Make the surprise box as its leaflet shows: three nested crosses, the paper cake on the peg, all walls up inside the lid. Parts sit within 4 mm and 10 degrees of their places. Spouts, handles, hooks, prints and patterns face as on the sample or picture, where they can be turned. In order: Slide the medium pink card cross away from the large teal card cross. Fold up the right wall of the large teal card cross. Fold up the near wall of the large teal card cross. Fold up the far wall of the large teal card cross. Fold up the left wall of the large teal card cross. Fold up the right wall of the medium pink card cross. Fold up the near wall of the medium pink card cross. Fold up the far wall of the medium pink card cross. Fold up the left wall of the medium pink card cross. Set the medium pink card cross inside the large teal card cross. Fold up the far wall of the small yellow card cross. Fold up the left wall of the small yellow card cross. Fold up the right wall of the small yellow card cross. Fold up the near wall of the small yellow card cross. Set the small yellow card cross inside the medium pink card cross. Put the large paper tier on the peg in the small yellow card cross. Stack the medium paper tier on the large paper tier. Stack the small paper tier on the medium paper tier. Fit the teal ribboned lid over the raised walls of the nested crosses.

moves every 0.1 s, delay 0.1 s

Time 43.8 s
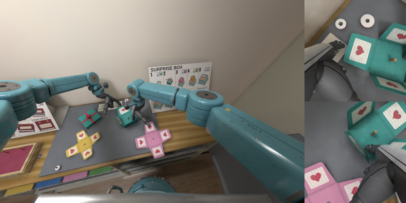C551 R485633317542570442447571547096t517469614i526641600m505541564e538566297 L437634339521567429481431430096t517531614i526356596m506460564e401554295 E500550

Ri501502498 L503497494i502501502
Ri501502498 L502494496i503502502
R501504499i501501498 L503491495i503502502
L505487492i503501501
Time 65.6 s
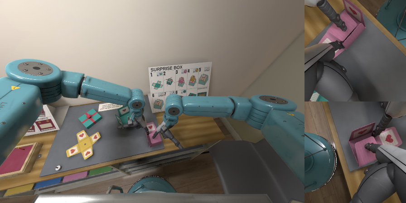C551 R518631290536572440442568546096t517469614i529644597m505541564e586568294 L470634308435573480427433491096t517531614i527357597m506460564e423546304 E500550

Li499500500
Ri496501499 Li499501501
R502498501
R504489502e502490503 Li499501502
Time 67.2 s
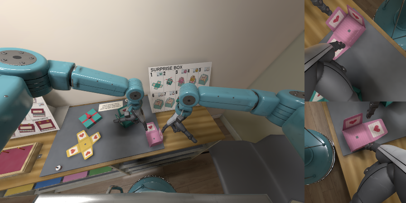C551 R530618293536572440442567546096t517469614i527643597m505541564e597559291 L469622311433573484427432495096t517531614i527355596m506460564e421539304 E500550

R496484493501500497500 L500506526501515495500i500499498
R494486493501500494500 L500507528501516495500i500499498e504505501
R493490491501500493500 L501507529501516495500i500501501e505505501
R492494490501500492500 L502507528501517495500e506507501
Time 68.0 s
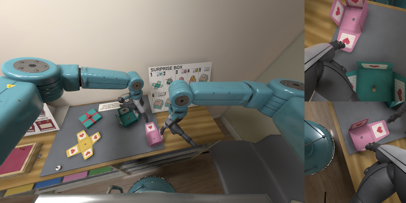C551 R526610287547567443453574548096t517469614i527643597m505541564e588555297 L470627333443581511423442526096t517531614i527357597m506460564e424545304 E500550

R496508494 L504507520501514495500
R498511496500500499500 L503510520501509497500
R499509499 L502509516501505499500
R500505499 L501505508
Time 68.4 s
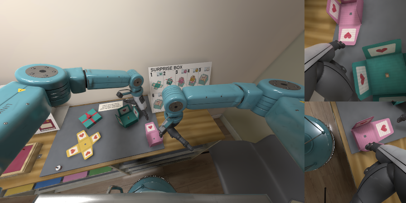C551 R525613285550565443457576549096t517469614i527643597m505541564e584557298 L472630342451584523426446540096t517531614i527357597m506460564e428549304 E500550

hold
hold
hold
R501511501 L500505499
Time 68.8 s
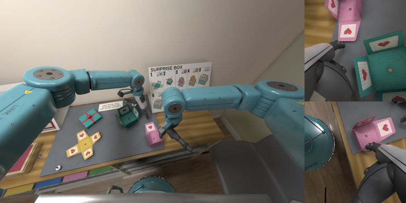C551 R525614284550565443457576549096t517469614i527643597m505541564e584557298 L472631344452584524427446541096t517531614i527357597m506460564e429551304 E500550

R501523500e499508498 L501510498
R501533500 L502515498
R500535500 L502515498
R500531500 L502512497
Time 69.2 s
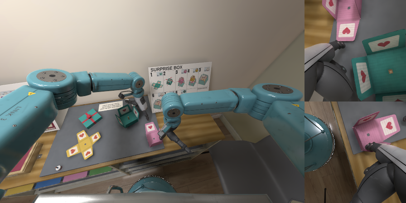C551 R525622284550565443457576549096t517469614i527643597m505541564e584560297 L473635344452584524427446541096t517531614i527357597m506460564e430553304 E500550

R500523500 L502507496
R501513500 L502503495
L502501494i500500501e498496500
Ri501502498 L501498495i501501502
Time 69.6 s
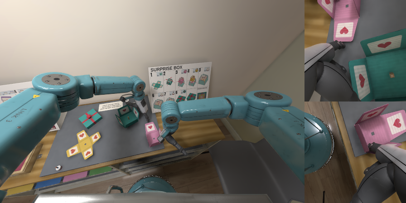C551 R525631285550566444456575550096t517469614i526642598m505541564e583565296 L474638342452584524426446541096t517531614i526357597m506460564e430555304 E500550

Ri502503497 L501495497i502500500
R503507498500500502500i503503496 L500492498i504499498
R505510497502500506500i503501498 L500490498i503499498
R505509498501500505500i503501499 L501489496i504499498
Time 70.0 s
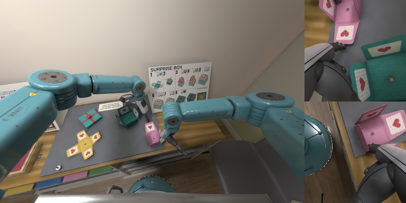C551 R525632284547569446453572551096t517469614i526642599m505541564e585565295 L474636341452584524426446541096t517531614i525359599m506460564e429553304 E500550

Ri503503497 L502490495i504497496
Ri503503496 L501494497i504497496
R500503499i502501499 Li503497497
Ri501501499 L499502505i503498498
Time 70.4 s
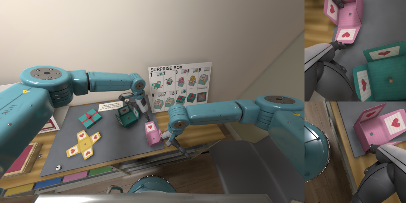C551 R526634284543574448449567553096t517469614i527642599m505541564e590566293 L474632340452584524426446540096t517531614i526359598m506460564e428550304 E500550

Ri500502498 L497505510i503499499
Ri499501498 L497511511i501499499
R501503500498500497500i498502498 L498516507i498499499
Ri497502498 L500514501i498500500
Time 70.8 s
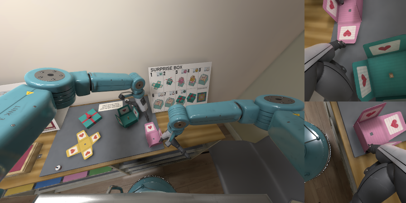C551 R526634284543574448449567553096t517469614i527642599m505541564e590566293 L473634342452584524426446541096t517531614i529357597m506460564e429552304 E500550

Ri497502498 L501508495
L503503492
Ri498501498 L503501492
L503499493i501500500e498494501
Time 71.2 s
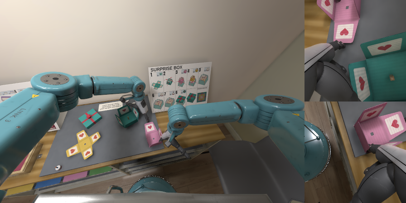C551 R526634284543574448449567553096t517469614i526643598m505541564e589566293 L474638341452584524426446541096t517531614i526358598m506460564e430554304 E500550

L502496494i502500500
Ri499502498 L502493493i503499498
Ri500502498 L503491492i504497496
L504487489i504497496
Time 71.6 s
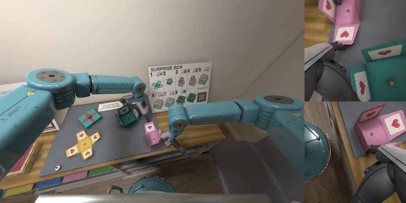C551 R526634284543574448448567553096t517469614i526642599m505541564e589566293 L474636339452584524426446540096t517531614i524361601m506460564e429552304 E500550

L505485485499501500500
R501503500 L506486482i504497497
L506489480
L507493480i503498498
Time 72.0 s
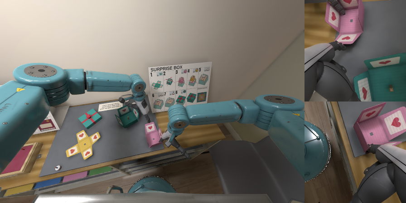C551 R526634284543574448448567553096t517469614i527642599m505541564e590566293 L476630334452585524425447540096t517531614i525361600m506460564e426548304 E500550

Ri498501498 L506494483i501500500
L505497483i499500500
L505500484i499500501e500495500
L505503485e502496500
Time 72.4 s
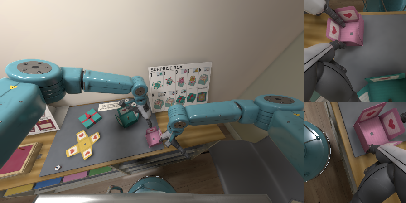C551 R526634284543574448449567553096t517469614i526642599m505541564e589566293 L479627325452584524426446541096t517531614i527359599m506460564e425545304 E500550

Ri499502498 L505505485
L505508485i500498498
Ri500502498 L505511486i500497496
L504514489i500497496
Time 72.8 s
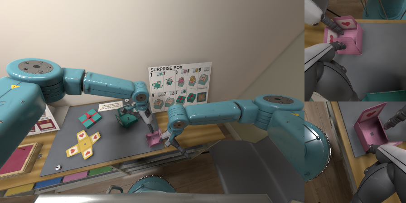C551 R526634284543574448449568553096t517469614i526643598m505541564e589566293 L480630320452584524426446541096t517531614i526359599m506460564e425546305 E500550

Ri501501499 L503515492
Ri502501499 L501510496i501500500
L500504499i500501501
Ri502501499
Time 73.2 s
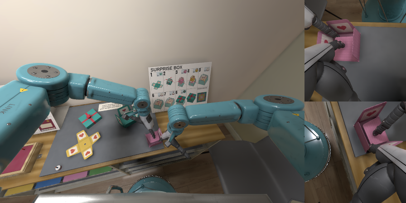C551 R526634284543574448449567553096t517469614i527644597m505541564e589566293 L482635316452584524426446541096t517531614i527356596m506460564e427549304 E500550

Li500501501
Ri501501499 Li500501501
Ri501501498 Li500501501
Ri500501498
Li500501501
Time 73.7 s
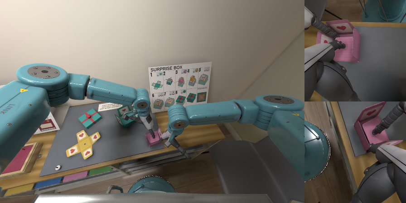C551 R526634284543574448449568553096t517469614i527644597m505541564e589566293 L482635316452584524426446541096t517531614i527358597m506460564e427549304 E500550

Ri499502498
L500499501
Ri498502498 L499492505
L497485509i500500501
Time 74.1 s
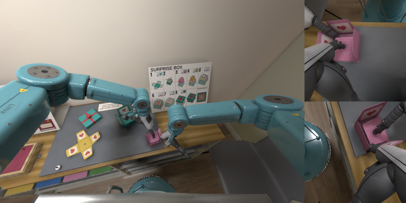C551 R526634284543574448449568553096t517469614i527644596m505541564e589566293 L482634316452584524426446541096t517531614i526358598m506460564e427549304 E500550

Ri499501498 L496485511
L496489512i500499500
Ri500501498 L496493515i500499498
R501501500i501499501 L494494518
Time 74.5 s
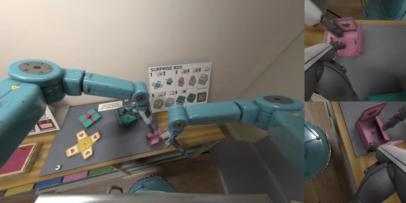C551 R526634284543574448449568553096t517469614i526645594m505541564e589566293 L480628322452584524426446541096t517531614i527357598m506460564e425546304 E500550

R502492500i502497504 L494495519i500499498
R503481499i502497503 L495492518i500499500
R503469499i501497503 L497480511i500501501e497486500
R503464498i499500500 L498470504i500500501e496480500
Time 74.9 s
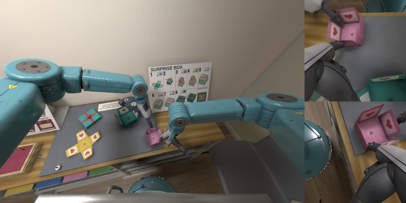C551 R527629283544572447450569552096t517469614i528643597m505541564e590565293 L478625328452584524426447541096t517531614i527356596m506460564e424545304 E500550

R502462499i499500501 L500477500i500499499
R500466499i499500500 Li500499499
R500479500i499500500 Li500499498
R500492500i500501499
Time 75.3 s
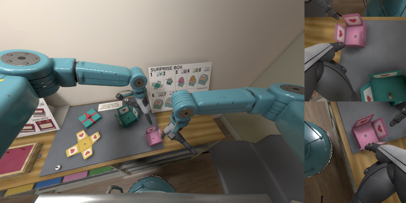C551 R527614283544572447450569552096t517469614i527642598m505541564e591557295 L478618328452584524426446541096t517531614i527356597m506460564e423540304 E500550

L500500500i500499498
R500500500
Li500498498
R502500501 L502501498500498498500t498476511i491527521m500497511
R505499502 L507501496500495496500t498470511i489547526
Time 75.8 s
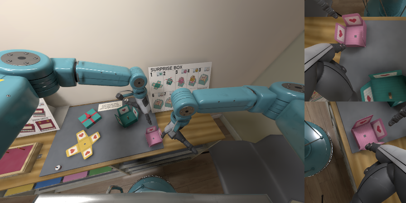C551 R527613283544572446450570552096t517469614i527644597m505541564e591556295 L478618328452584524426446541096t517531614i526358599m506460564e423540304 E500550

R509497503500499501500 L512501493500492493500t499473508i491544522
R513496504 L516502490499489490500t500484502i497526508
R515495505500499501500e515492494 L518503487499487489500t500490501i499514502
R517495506500499501500e517491492 L519503486499486488500i500513500
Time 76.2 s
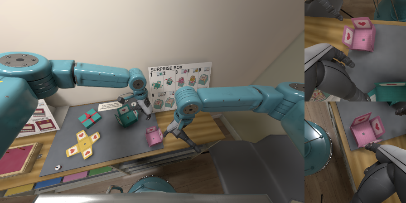C551 R531612284544572447449569552096t517469614i527644597m505541564e595555293 L482619325458589519418454533057t515503624i516404625m506457574e421541304 E500550

R520494506499498501500 L520503487500486488500i500512500
R522493506499498501500 L520503487500486487500t500499498i500511500
R523493507500498501500 L520504486499486487500t500494499i500512500e493506498
R523493508500499501500 L520503486499485488500t500491499i500512500
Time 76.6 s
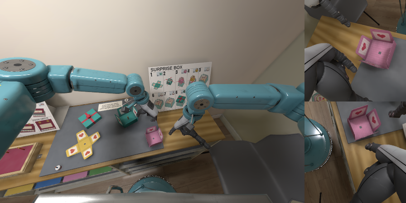C551 R539610287544573447447569550096t517469614i527644597m505541564e602552289 L491620319470595511406469516043t515496625i515419625m506457575e418544303 E500550

R522493508500499501500 L520503486500485488500t500490500i500512500
R522494507500498501500 L520503486500486487500t500489500i500512500
R520494506499498501500 L518504487499486487500t500489500i500505500
R518495506499499501500 L515503489499486488500t500490500i500505500
